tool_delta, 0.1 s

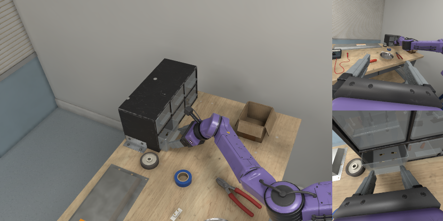R -29 886 789, -67 64 37, 48 0 88, 67. L 253 702 11, -47 7 88, 88 2 47, 94. Camera 1813, -6 68 73, 100 8 0

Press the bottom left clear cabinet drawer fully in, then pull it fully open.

R470500465500499500488 L500500499500500500500
